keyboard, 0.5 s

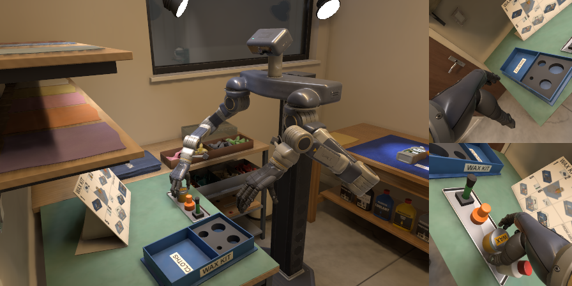R -174 723 1272, 0 100 0, -52 0 -85, 75, tips 15 2 124, 24 92 125, 6 92 125, -10 40 66, -22 39 60. L 121 513 818, 0 100 0, 98 0 22, 96, tips 15 12 123, 21 -106 124, 4 -106 125, -13 -107 122, -28 -104 102. Base. Camera 1576, -1 35 94, 100 3 0

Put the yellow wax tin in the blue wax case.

R> x18 thumb 0 7 0 index 0 -7 0 middle 0 -7 0
